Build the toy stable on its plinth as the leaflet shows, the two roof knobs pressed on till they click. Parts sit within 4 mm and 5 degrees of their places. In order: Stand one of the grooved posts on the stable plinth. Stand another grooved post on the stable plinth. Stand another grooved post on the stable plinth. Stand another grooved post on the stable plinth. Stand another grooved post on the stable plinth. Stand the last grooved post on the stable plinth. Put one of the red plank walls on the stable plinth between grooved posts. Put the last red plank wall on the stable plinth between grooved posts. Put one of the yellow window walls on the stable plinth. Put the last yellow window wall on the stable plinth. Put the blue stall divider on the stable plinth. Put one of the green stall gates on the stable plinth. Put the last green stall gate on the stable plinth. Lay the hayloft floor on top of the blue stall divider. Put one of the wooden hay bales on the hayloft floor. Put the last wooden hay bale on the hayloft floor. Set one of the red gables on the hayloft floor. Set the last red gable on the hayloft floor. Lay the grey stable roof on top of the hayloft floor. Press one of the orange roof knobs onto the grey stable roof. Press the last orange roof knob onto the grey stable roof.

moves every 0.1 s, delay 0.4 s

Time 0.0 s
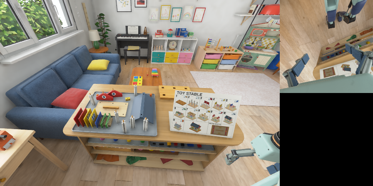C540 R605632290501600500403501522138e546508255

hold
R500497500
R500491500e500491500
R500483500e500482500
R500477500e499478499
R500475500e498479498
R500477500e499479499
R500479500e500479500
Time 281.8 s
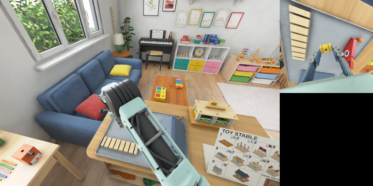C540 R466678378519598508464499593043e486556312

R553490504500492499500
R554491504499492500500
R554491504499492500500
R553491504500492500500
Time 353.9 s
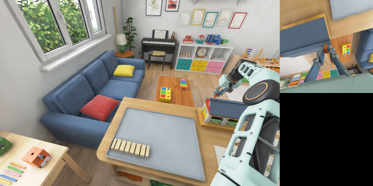C540 R639634408508594533403500523018e590559309

R501501499
R501502499
R501504499
R500505499
R500505499
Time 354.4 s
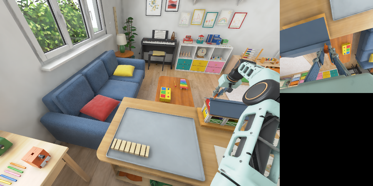C540 R639634408508594533403500523018e590559309

R500505500
R500506500
R500506500
R500505500
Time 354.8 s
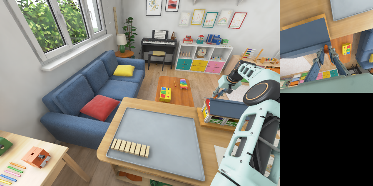C540 R639636407508594533403500523018e590559309

hold
hold
hold
R500500499
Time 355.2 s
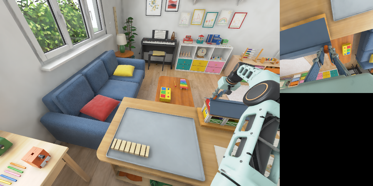C540 R639638407508594533403500523018e590559309

R500502499
R500504500
R500505500
R499507500
R499509500
R500510500
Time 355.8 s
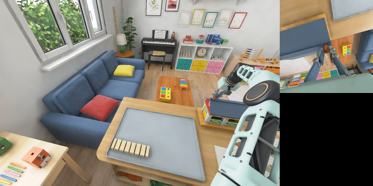C540 R639639407508594534403500523018e591559309

R500512500
R499513500
hold
R499512499
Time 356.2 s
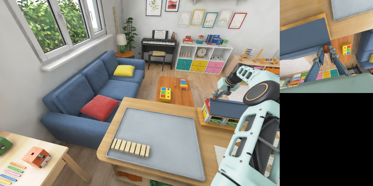C540 R639639408508594534403500523018e591559309

hold
hold
R499507499
R499503499
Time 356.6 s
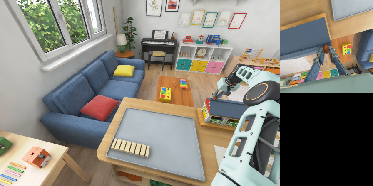C540 R639639408509593535403501523018e591559309

R499502499
R499502500499500501513
hold
hold
R500500500
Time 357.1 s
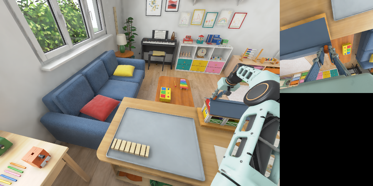C540 R639639407508594534403500523018e591559309

R500498500
R501493500
R500485500
R499473498e499491495
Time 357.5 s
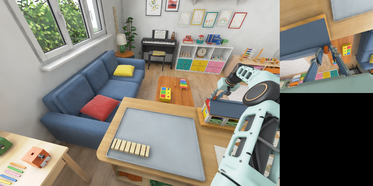C540 R639640407508594533403500523031e591560309

R496464495499500500540e497487494
R491466484494500501540
R484474474488500503540
R479481466484500504540
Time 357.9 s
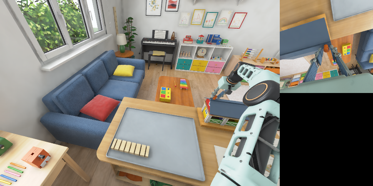C540 R639636407508594533403500523031e590559309

R477484462483500504531
R479488465485500503500
R483491472488500503500
R488495481491500503500
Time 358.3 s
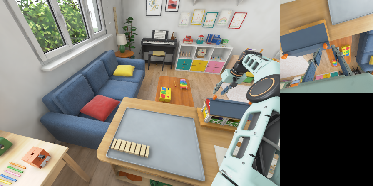C540 R635623401506597525403500523049e588553307

R492497489494500502500
R496499495
hold
hold
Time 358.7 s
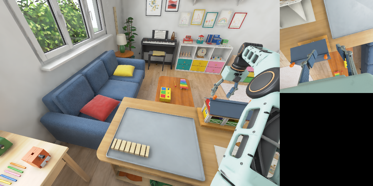C540 R626617386502600505403500523080e584547306

hold
hold
hold
hold
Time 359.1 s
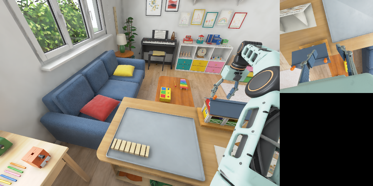C540 R624616383500600500403500523080e583547306

hold
R500501500
hold
hold
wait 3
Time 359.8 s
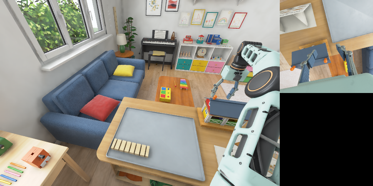C540 R624616383500600500403500523080e583547306

hold
hold
hold
hold
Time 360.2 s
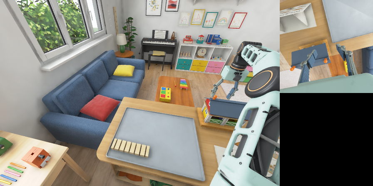C540 R624616383500600500403500523080e583547306

hold
hold
hold
hold
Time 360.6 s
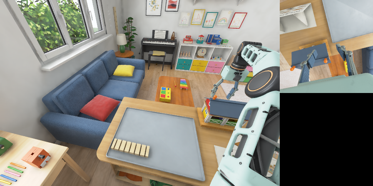C540 R624616383500600500403500523080e583547306

done
